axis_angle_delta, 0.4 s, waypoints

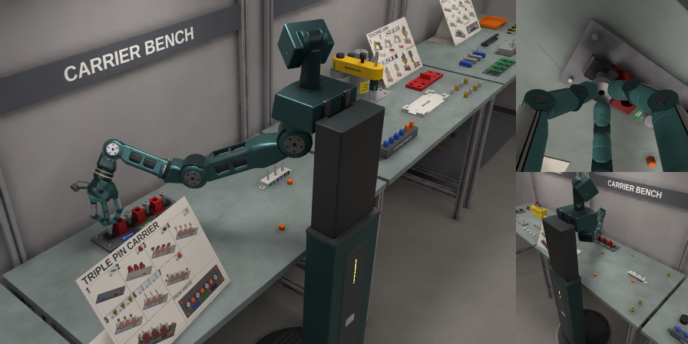R 516 427 88, 0 -1 -100, 12 -99 1, 14, tips 0 -15 153, 14 8 153, -13 8 153. Base. Camera -882 1165 1174, 59 -62 -52, -73 -69 -1

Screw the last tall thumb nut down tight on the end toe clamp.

position: 0.1 0.1 -0.6; rotation: 0.02 0.00 1.00 18.8; gripper: 1.4; thumb: 0.0 -0.1 -0.1; index: -0.1 0.0 -0.1; middle: 0.0 0.0 -0.1
base: 0.0 0.0 0.0
